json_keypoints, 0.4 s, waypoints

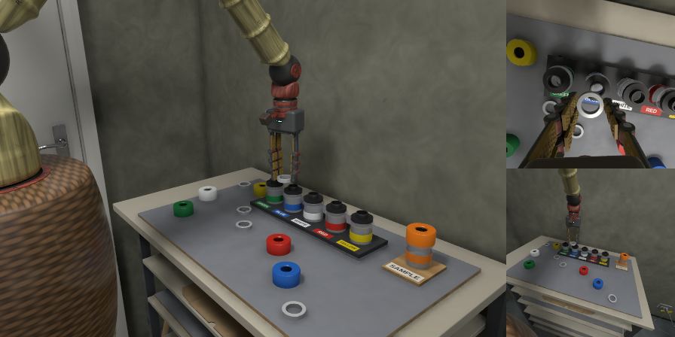R 719 45 988, 0 0 -100, 21 -98 0, 43. Base. Camera -14 -751 1360, 58 75 -31, 78 -62 -3
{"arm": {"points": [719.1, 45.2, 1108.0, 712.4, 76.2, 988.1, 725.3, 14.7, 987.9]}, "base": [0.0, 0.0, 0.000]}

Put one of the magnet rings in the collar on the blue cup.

{"arm": {"points": [738.3, 36.1, 1103.0, 733.4, 62.9, 983.0, 744.7, 8.9, 983.1]}, "base": [0.1, 0.1, 0.000]}
